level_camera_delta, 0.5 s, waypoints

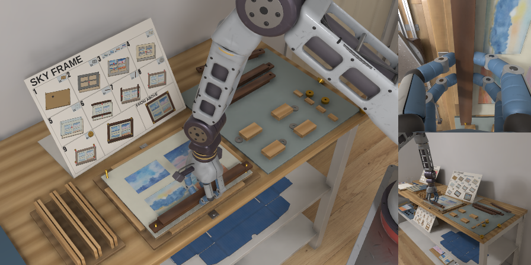R 14 1065 822, -1 100 0, -64 -1 77, 19, tips 18 -17 145, 18 18 146, -18 18 146, -18 -18 145. Base. Camera 1919, 0 72 70, 100 0 0

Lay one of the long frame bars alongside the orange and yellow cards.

R502512498500501500485t500529484i500459475m500460475r500540475 B500500500
